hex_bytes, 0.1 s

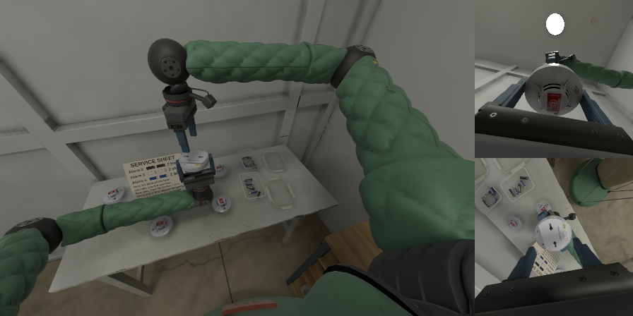R -147 292 399, 0 100 0, -6 0 -100, 72. L -147 381 400, 0 -100 0, 96 0 29, 99. Base. Head -17 42. Camera 759, 0 68 74, 100 0 0

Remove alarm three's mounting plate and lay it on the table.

7FC7F28B280080080057F800800800800800800305800800800800800
